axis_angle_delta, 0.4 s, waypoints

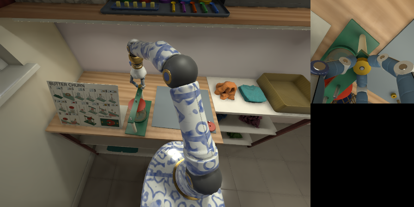R 537 291 192, 0 1 -100, 13 -99 -1, 21, tips 0 -18 146, 16 9 146, -17 9 146. Base. Camera 13 157 737, 58 4 -81, 7 -100 0

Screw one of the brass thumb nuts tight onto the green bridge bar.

position: -0.1 0.0 0.1; rotation: 0.00 0.00 1.00 6.0; gripper: 2.3; thumb: 0.0 -0.1 0.0; index: 0.1 0.0 0.0; middle: -0.1 0.1 0.0
base: 0.0 0.0 0.0
